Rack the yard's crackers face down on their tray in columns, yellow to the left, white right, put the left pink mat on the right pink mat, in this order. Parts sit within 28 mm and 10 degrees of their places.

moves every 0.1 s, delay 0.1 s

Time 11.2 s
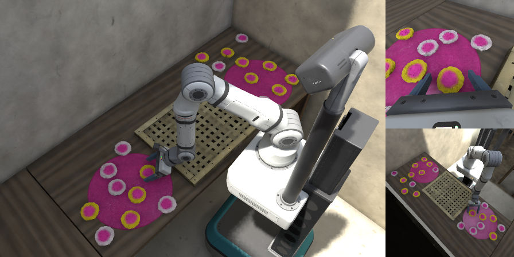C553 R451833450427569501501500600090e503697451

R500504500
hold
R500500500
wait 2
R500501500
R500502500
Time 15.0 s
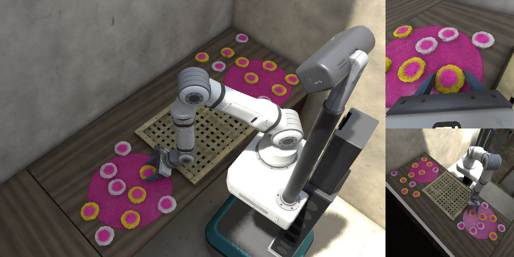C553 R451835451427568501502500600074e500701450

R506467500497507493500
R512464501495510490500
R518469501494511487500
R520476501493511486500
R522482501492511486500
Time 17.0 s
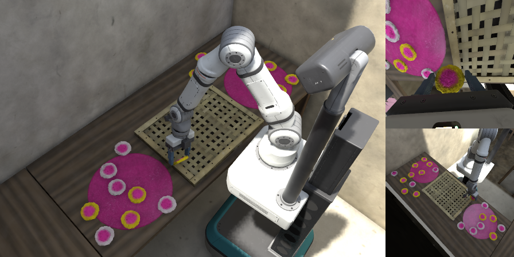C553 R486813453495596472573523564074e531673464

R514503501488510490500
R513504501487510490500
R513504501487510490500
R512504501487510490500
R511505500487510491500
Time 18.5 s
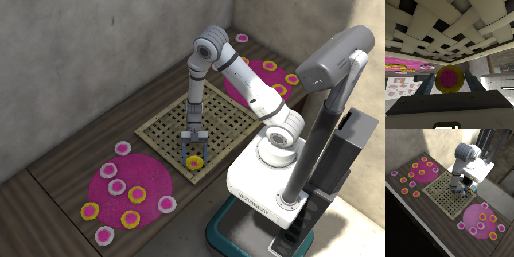C553 R502822454503554416600500504074e514698496

R500500500500500500500
hold
R500500500
hold
R500501500
R500506501
R500511502
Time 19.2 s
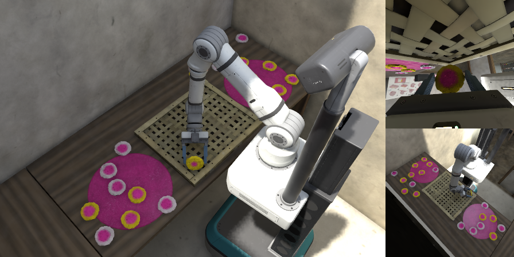C553 R502822454503553415600500504074e513698496

R500511505
R501508509
R501506511
R500506511
R500507508
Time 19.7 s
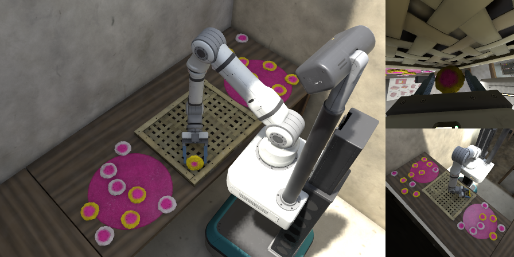C553 R502827457503553415600500504074e512703500

R500508504500500500509
hold
hold
R500500500
R500499500
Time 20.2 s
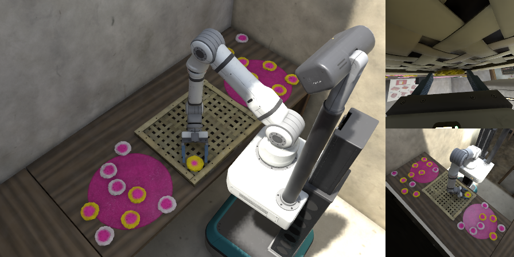C553 R502830460503553415600500504083e511706502

R500496500502500501500
R500492499505499503500
R498487498509496506500
R495484497513493508500
R492484495514492509500
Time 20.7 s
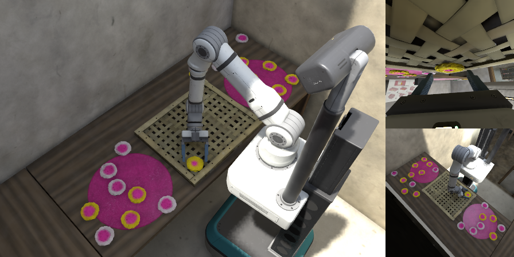C553 R502827459503559419600504506083e514700499

R490486493514492509507
R488489493514491509500
R486491492513490510500
R485493491513490510500
R485494491513491510500
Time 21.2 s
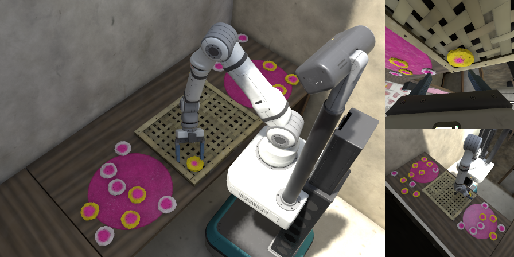C553 R496820456502578437595518525090e520685482

R484495491513491510500
R483495491512490510500
R482496490512490510500
R481497489513491510500
R481497489513491510500
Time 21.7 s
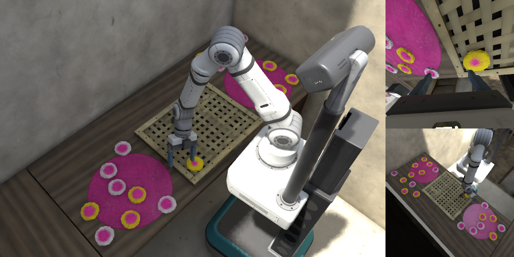C553 R487817451496590457584526547090e524678469

R480497489512490511500
R480498488512490511500
R479498488512491511500
R478498488513491511500
R478499488513491511500
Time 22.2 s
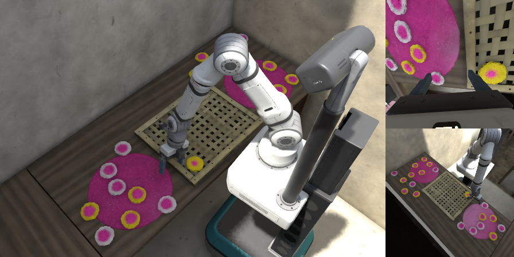C553 R477816444484596476569528567090e527675457

R477500487512492511500
R477500486512492511500
R476500486513492511500
R475501486513492511500
R475502486513492511500
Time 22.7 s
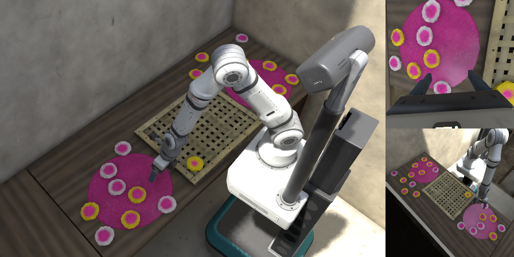C553 R465816437466594495551523583090e525677447

R474501485513492512500
R474503485513493512500
R474504485514494512500
R475507486514494511500
R477507487513494510500
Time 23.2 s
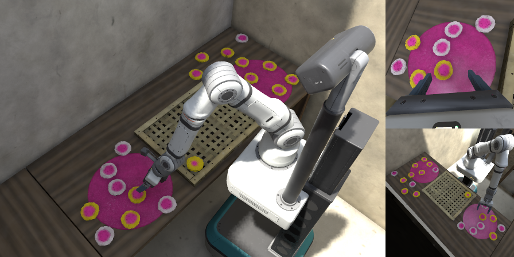C553 R451818430447584511536510593090e519683435

R483506490509496508500
R490504493506498506500
R495502497503499503500
R498501499
hold
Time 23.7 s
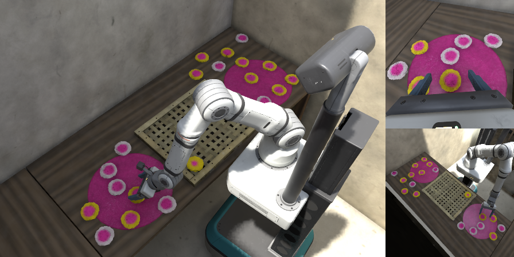C553 R443821425436574519529500596090e514691427

hold
hold
R499507500501500501500
R498515500501500503500
R497521500501500505500
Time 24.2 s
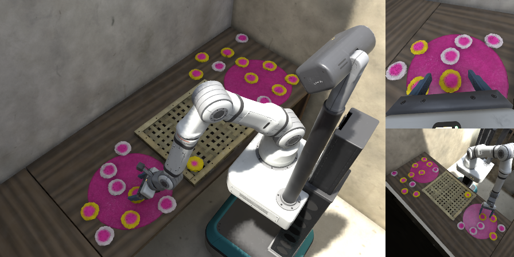C553 R443823425435573520529500596090e513692427

R498522500501500506497
R499521500501500505500
R499518500
R500513500501500501497
R500508501
